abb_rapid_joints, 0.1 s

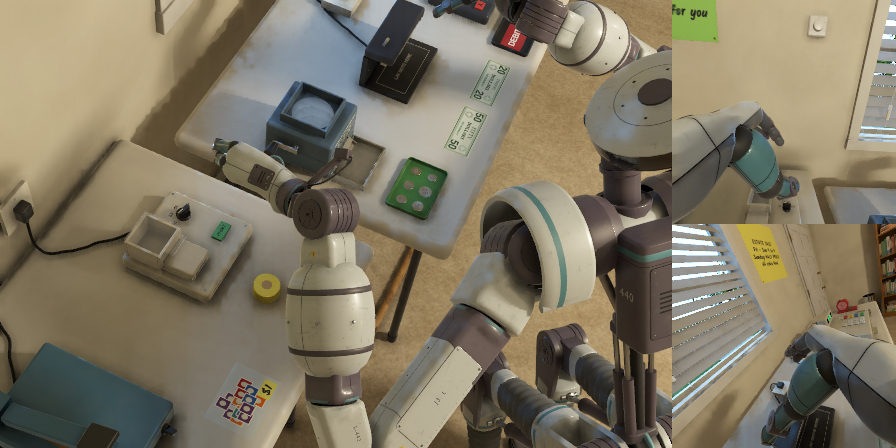R joints 102 28 -52 125 20 -91 118, 764 55 346, 54 65 -53, 82 -56 13, 119, tips 21 -14 152, 30 130 154, 6 130 155. L joints -21 49 96 142 59 -68 76, 426 617 363, 71 -6 -70, -43 -82 -38, 41, tips 22 -16 153, 22 -99 155, 8 -55 93. Torso joints 282. Camera -567 940 1677, 51 -27 -82, -35 -93 9
T_ROB_R: MoveAbsJ [102.3,27.5,-52.3,125.2,19.6,-91.4,118.1], vmax, fine, tool0;
T_ROB_R: g_MoveTo 119.0;
T_ROB_R: Set_thumb [21.3,-13.5,151.9];
T_ROB_R: Set_index [30.0,129.5,153.6];
T_ROB_R: Set_middle [5.7,130.2,154.5];
T_ROB_L: MoveAbsJ [-21.4,48.9,96.4,142.1,59.4,-68.0,76.1], vmax, fine, tool0;
T_ROB_L: g_MoveTo 40.5;
T_ROB_L: Set_thumb [21.6,-16.0,153.5];
T_ROB_L: Set_index [21.7,-99.2,154.6];
T_ROB_L: Set_middle [8.3,-54.7,93.1];
Set_torso [282.2];

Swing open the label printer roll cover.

T_ROB_L: MoveAbsJ [-24.0,46.4,92.7,141.5,55.4,-62.6,67.3], vmax, fine, tool0;
T_ROB_L: g_MoveTo 29.7;
T_ROB_L: Set_thumb [21.6,-25.0,152.5];
T_ROB_L: Set_index [22.7,-85.2,153.6];
T_ROB_L: Set_middle [8.3,-54.7,90.1];
